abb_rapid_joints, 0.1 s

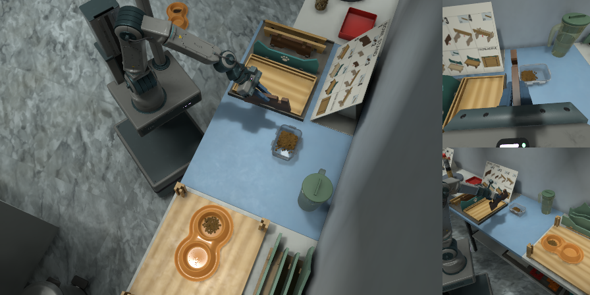R joints 1 5 48 122 -80 15 -94, 472 351 206, 67 41 -62, 52 -85 0, 13. Torso joints 391. Base. Camera 1022 -195 1502, -34 20 -92, 57 82 -4
MoveAbsJ [0.6,5.4,47.5,122.1,-80.1,14.6,-93.7], vmax, fine, tool0;
g_MoveTo 13.5;
Set_torso [391.0];
Set_base [0.0,0.0,0.0];

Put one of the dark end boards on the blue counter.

MoveAbsJ [7.1,2.8,43.9,125.0,-75.6,5.9,-102.1], vmax, fine, tool0;
g_MoveTo 0.4;
